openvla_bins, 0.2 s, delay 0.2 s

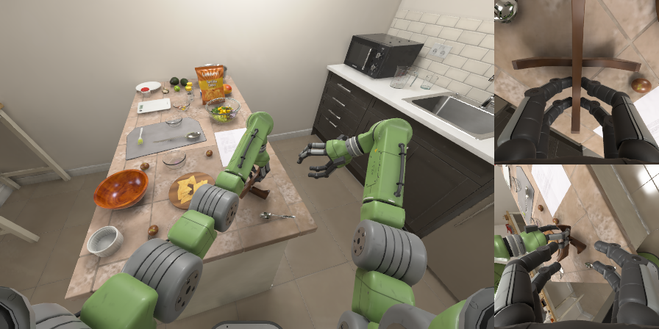R 217 0 670, -66 33 67, 66 68 32, 53, tips 18 -35 147, 18 35 146, -18 34 147, -18 -35 146. L 39 47 785, -1 71 70, -84 -39 38, 5, tips 18 10 145, 18 -11 146, -18 -11 146, -18 10 146. Base. Head 0 45. Camera 650, 0 -71 -71

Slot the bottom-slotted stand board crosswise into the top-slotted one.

128 128 128 128 128 128 108 128 128 128 128 128 128 128 128 128 128 128 128 128 132 132 128 128 128 0 128 128 128 128 128 128 128 128 128 128 128 128 128 128 128 128 128
